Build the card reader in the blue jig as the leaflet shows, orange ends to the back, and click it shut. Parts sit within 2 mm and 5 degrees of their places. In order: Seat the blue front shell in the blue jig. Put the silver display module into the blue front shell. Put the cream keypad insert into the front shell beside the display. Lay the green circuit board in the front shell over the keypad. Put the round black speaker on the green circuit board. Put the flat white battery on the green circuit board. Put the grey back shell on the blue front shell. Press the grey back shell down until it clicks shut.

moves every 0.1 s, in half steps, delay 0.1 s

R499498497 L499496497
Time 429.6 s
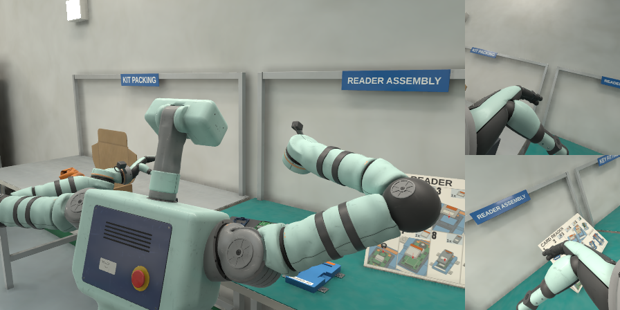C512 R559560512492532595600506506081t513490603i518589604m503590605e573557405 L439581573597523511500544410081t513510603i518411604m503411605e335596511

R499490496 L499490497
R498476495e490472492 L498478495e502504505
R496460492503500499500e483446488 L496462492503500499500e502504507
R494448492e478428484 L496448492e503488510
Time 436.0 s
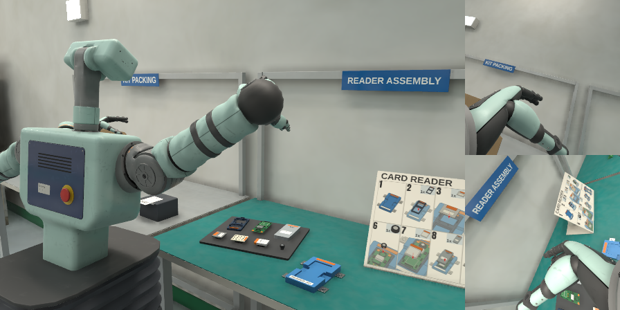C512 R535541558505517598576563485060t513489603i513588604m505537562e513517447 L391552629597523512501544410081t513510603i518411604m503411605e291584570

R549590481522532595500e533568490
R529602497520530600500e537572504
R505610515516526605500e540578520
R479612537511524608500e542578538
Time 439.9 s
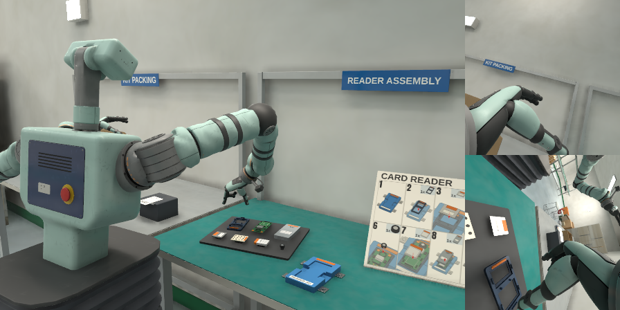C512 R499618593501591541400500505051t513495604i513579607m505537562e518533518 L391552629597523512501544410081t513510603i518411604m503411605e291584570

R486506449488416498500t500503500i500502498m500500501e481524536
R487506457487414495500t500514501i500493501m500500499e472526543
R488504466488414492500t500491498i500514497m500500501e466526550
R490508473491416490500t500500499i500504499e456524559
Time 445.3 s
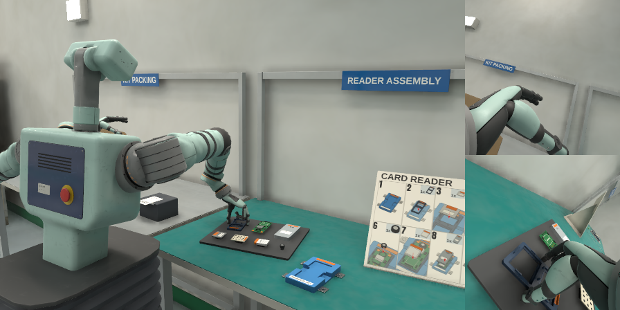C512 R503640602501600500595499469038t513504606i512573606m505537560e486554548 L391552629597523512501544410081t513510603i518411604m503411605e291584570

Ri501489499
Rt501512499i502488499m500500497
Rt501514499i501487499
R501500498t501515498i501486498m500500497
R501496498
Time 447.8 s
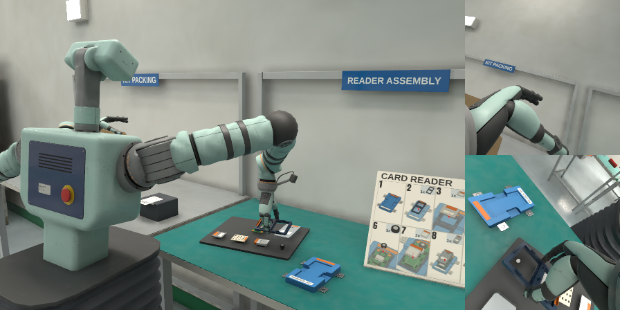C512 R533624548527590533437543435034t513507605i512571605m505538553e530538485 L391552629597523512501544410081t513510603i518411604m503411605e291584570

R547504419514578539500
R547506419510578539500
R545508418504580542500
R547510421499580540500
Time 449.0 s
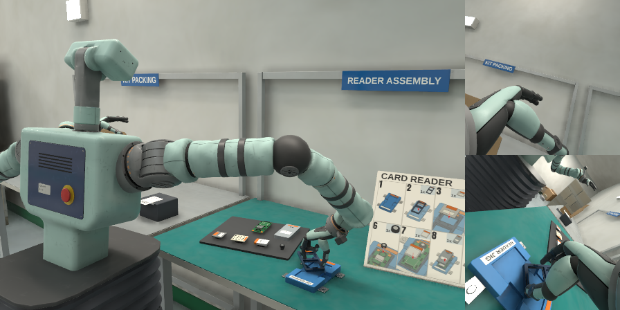C512 R556633509497600509421492561030t513510604i513569605m505536561e530547460 L391552629597523512501544410081t513510603i518411604m503411605e291584570

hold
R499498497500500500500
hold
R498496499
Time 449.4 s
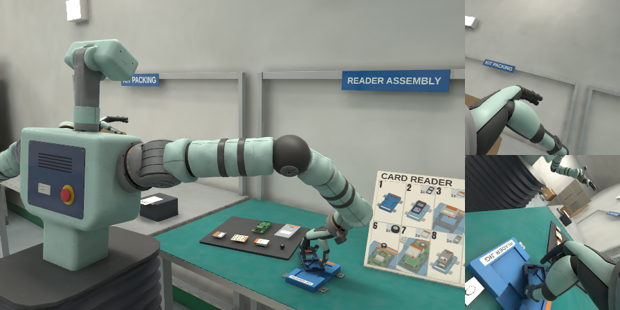C512 R556633508497600509421492561030t513510604i513569605m505536562e530547460 L391552629597523512501544410081t513510603i518411604m503411605e291584570

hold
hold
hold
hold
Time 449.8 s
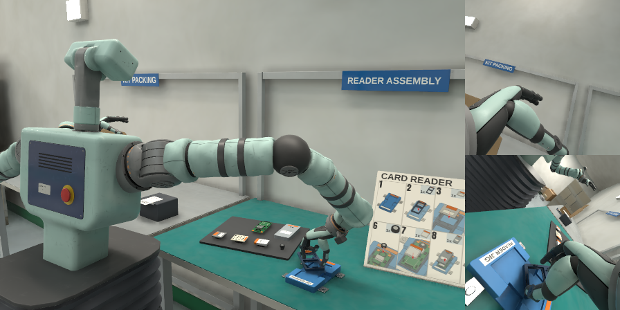C512 R556633509497600509421492561030t513510604i513569605m505536562e530547460 L391552629597523512501544410081t513510603i518411604m503411605e291584570

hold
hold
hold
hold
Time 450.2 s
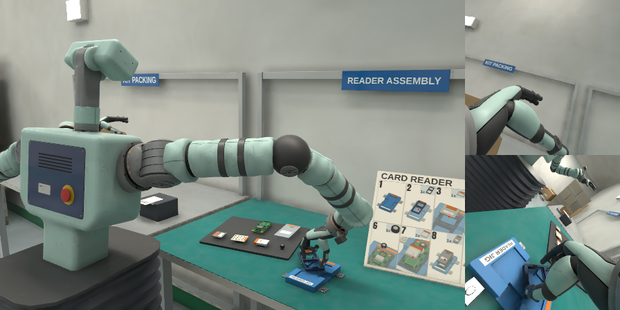C512 R556633509497600509421492561030t513510604i513569605m505536562e530547460 L391552629597523512501544410081t513510603i518411604m503411605e291584570

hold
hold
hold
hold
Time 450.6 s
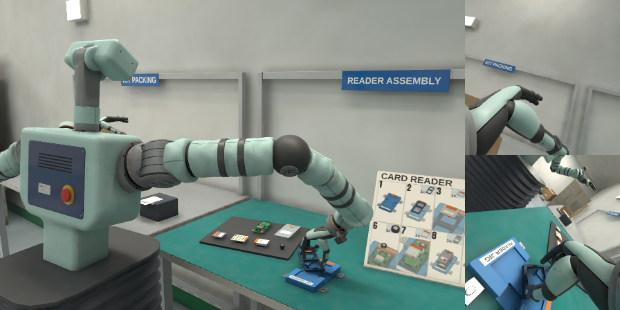C512 R556633509497600509421492561030t513510604i513569605m505536562e530547460 L391552629597523512501544410081t513510603i518411604m503411605e291584570

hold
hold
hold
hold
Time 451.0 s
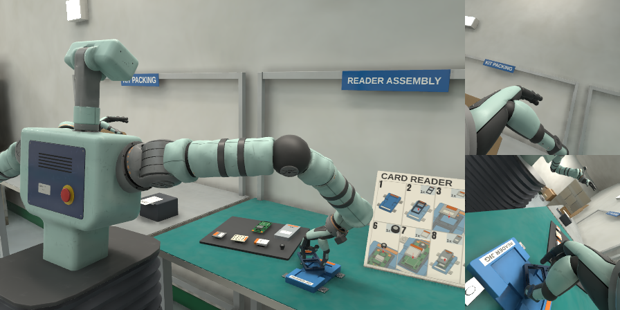C512 R556633509497600509421492561030t513510604i513569605m505536562e530547460 L391552629597523512501544410081t513510603i518411604m503411605e291584570

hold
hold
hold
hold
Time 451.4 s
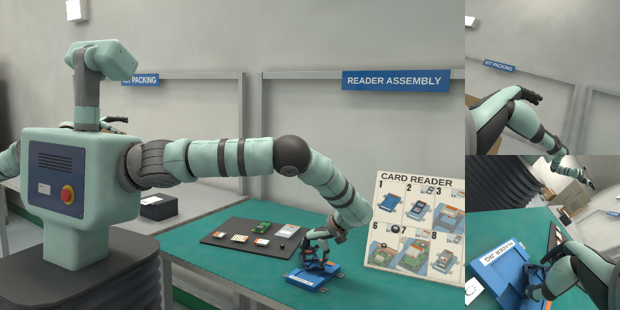C512 R556633509497600509421492561030t513510604i513569605m505536562e530547460 L391552629597523512501544410081t513510603i518411604m503411605e291584570

hold
R498492499t500497500i500503500
R498486499501498498500t500491500i500509500
R499486504504492495500t500488500i500511500
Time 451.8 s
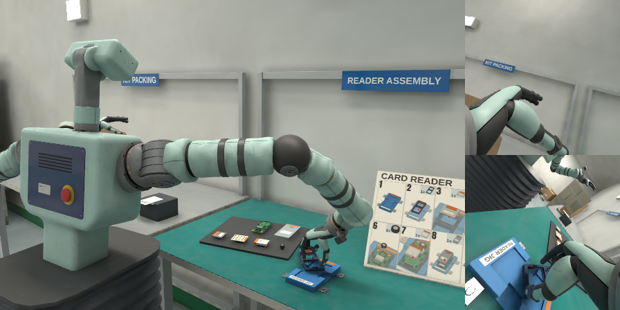C512 R556632509497600509421492561031t513510604i513569605m505536562e530547460 L391552629597523512501544410081t513510603i518411604m503411605e291584570

R497488508510484491500t500491500
R497494514520468484500
R497496522529452476500
R498498525536446476500
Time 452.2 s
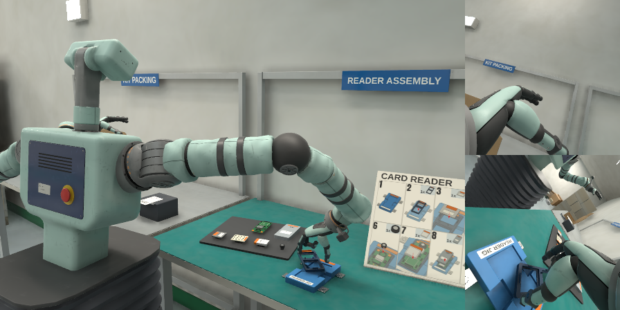C512 R556630511503598518413493549047t513499604i513580605m505536562e530546459 L391552629597523512501544410081t513510603i518411604m503411605e291584570

R500498525539446480500
R501500522538450483500
R502500518532458488500
R500500513522472493500
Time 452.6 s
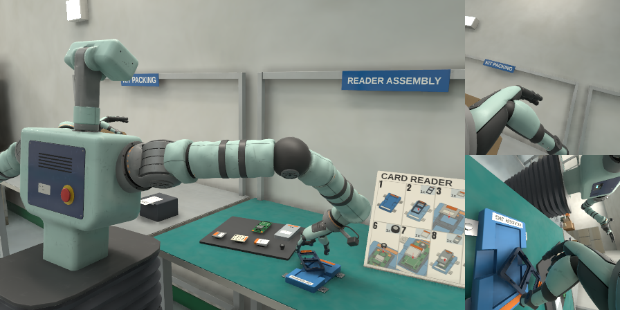C512 R556630518503587549400501506048t513498604i513580605m505536562e531550463 L391552629597523512501544410081t513510603i518411604m503411605e291584570

R498500506511484498500
R497498501504494499500
hold
hold
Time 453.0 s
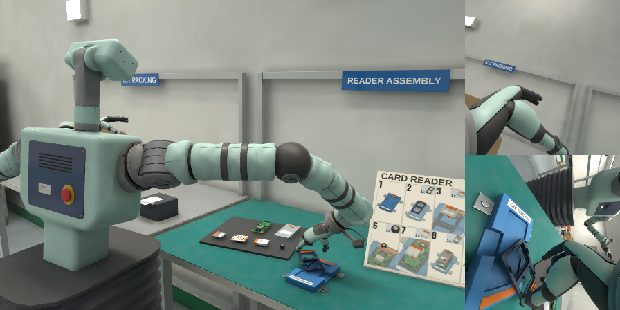C512 R556631520499583556400502495048t513498604i513580605m505536562e531552464 L391552629597523512501544410081t513510603i518411604m503411605e291584570

hold
hold
R500510500501498503500
R500524500501498504500
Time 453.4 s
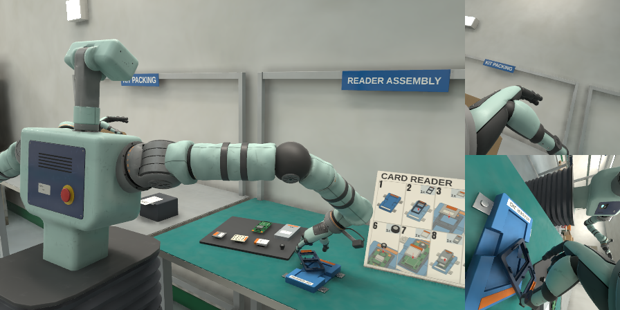C512 R556631520499583556400502495048t513498604i513580605m505536562e531551464 L391552629597523512501544410081t513510603i518411604m503411605e291584570

R500528500
R499524497
R499516497500500500500
R498508499
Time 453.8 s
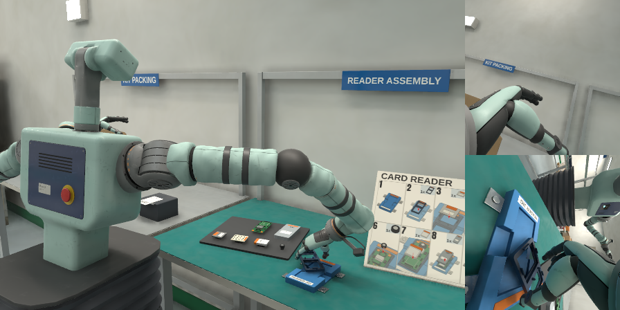C512 R556637520497583556400500494048t513498604i513580605m505536562e532556467 L391552629597523512501544410081t513510603i518411604m503411605e291584570

hold
hold
hold
hold
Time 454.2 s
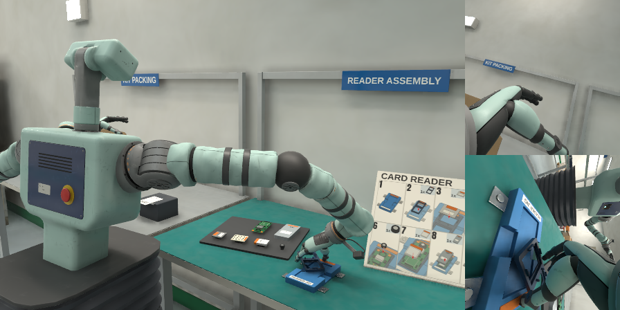C512 R556638520497583556400500494048t513498604i513580605m505536562e532558468 L391552629597523512501544410081t513510603i518411604m503411605e291584570

hold
R498496499
hold
hold
Rt500506500i500495500
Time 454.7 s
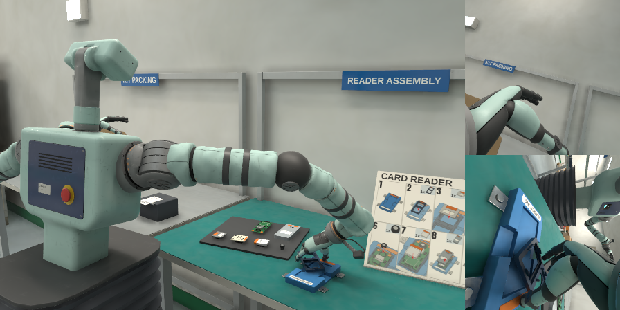C512 R556638520497583556400500494048t513498604i513580605m505536562e532557468 L391552629597523512501544410081t513510603i518411604m503411605e291584570

Ri500490500
hold
Rt500505500i500496500
R498498499t500505500i500498500
hold
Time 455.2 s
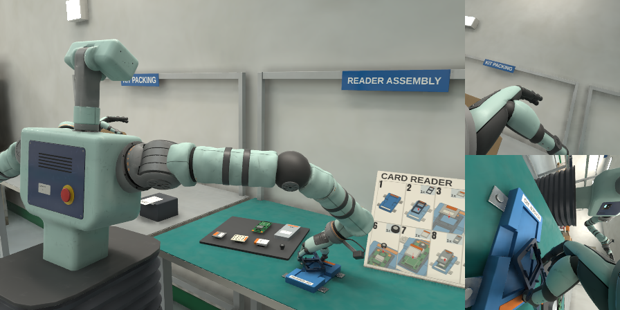C512 R556638520497583556400500494037t512504604i513571606m505536562e532558468 L391552629597523512501544410081t513510603i518411604m503411605e291584570

Rt501502501i500497500
Rt501506501i500492500m500500498
Rt502510500i501488499m500500497
hold
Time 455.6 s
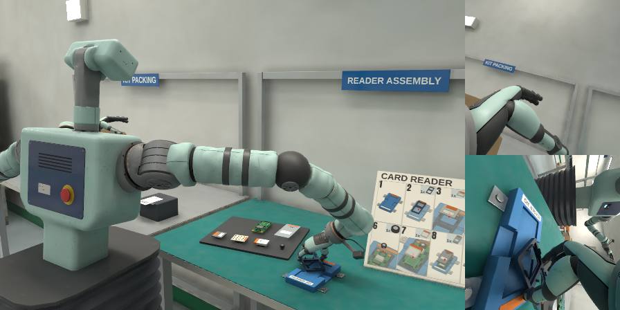C512 R556638520497583556400500494036t512505605i513571606m505537562e532557468 L391552629597523512501544410081t513510603i518411604m503411605e291584570

Rt502511499m500500497
Rm500500497
hold
Rm500500497
hold
R498490499
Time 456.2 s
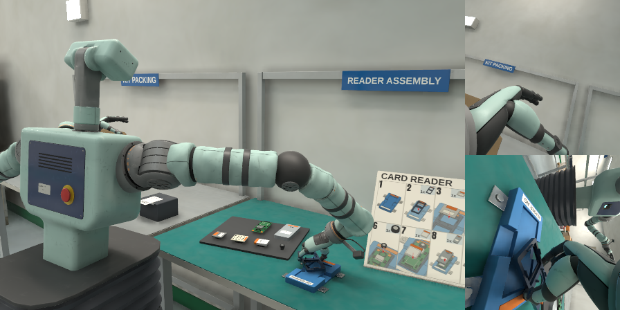C512 R556638520497583556400500494035t512505604i513569605m505537557e532558468 L391552629597523512501544410081t513510603i518411604m503411605e291584570

R498478499m500500498
R498468495501508503500
R495462485501522503500
R494468475501542503500t500511500m500501499
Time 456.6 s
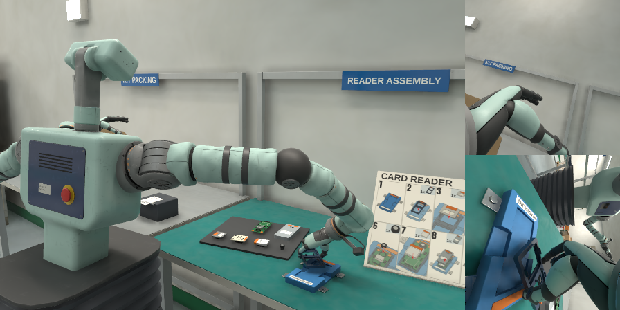C512 R556634519499583556400499499035t513506604i513569605m505537554e531553463 L391552629597523512501544410081t513510603i518411604m503411605e291584570

R492482463504562506500
R491494459506570506500
R493500459507570505500
R494510468505556504500
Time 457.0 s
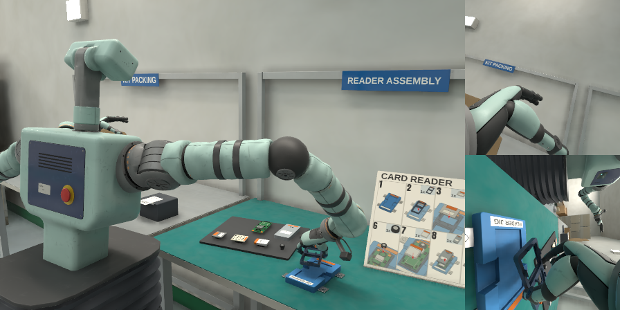C512 R556631512522581554410495544036t513506605i513569605m505538553e525544447 L391552629597523512501544410081t513510603i518411604m503411605e291584570

R496522480503536503500
R498524489502520501500
R498516495
R498506499
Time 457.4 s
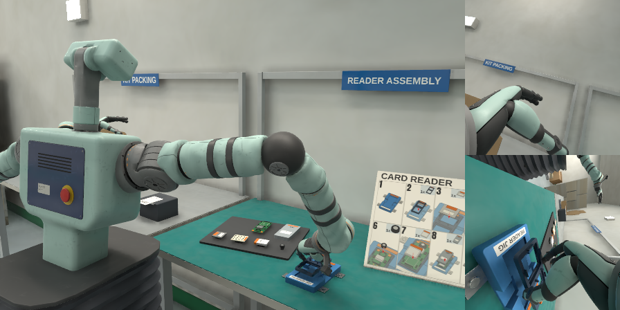C512 R555635508533581548424493565036t513506605i513569605m505538553e524543445 L391552629597523512501544410081t513510603i518411604m503411605e291584570

R498500499
hold
hold
hold
R500502500
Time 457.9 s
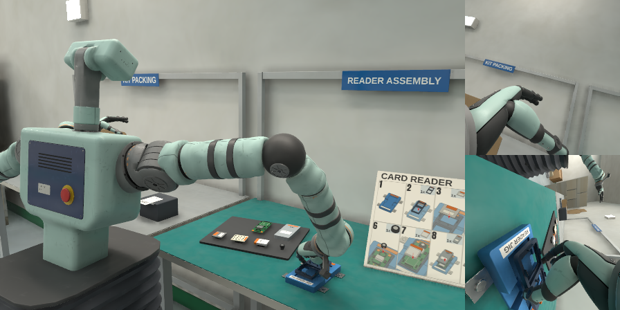C512 R555636508534581548424493565036t513506605i513569605m505538553e525544446 L391552629597523512501544410081t513510603i518411604m503411605e291584570

R499508497
R499504496501500498500
R498500495
R497500497494500498500
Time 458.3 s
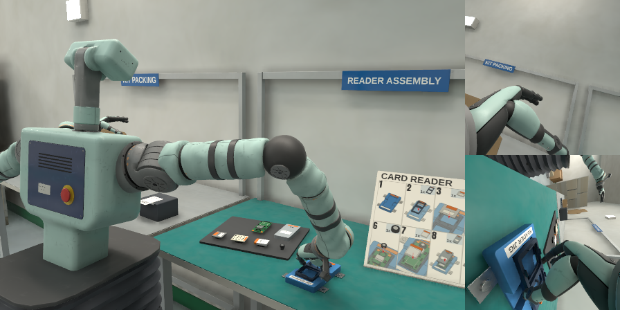C512 R556638507534581549424493565036t513506605i513569605m505538553e525545446 L391552629597523512501544410081t513510603i518411604m503411605e291584570

R498502499491500497500
R497502501491500495500
R497500501493500495500
hold
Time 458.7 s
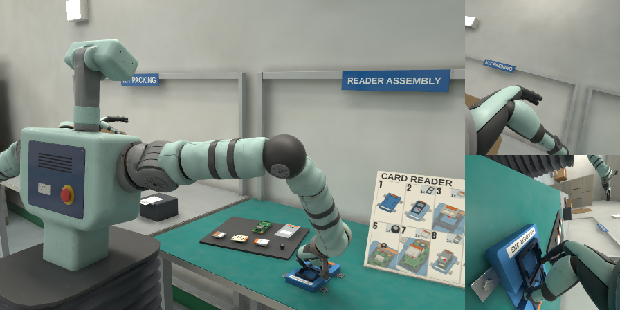C512 R555639507536582544424499565035t513506605i513570605m505538553e525544446 L391552629597523512501544410081t513510603i518411604m503411605e291584570

R498498499
hold
hold
Rt499508500i500492500
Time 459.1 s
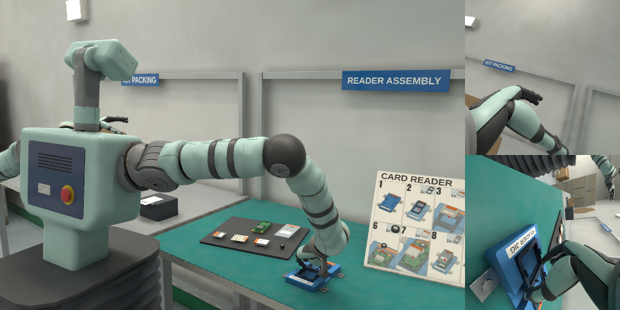C512 R555639507537582543424500565036t513506605i513570605m505538553e525544446 L391552629597523512501544410081t513510603i518411604m503411605e291584570

Rt500503500i500497500
Rt500499500i500501500
Rt500499500i500501500
Rt500498500i500502500
Rt500498500i500502500
Rt500496500i500504500
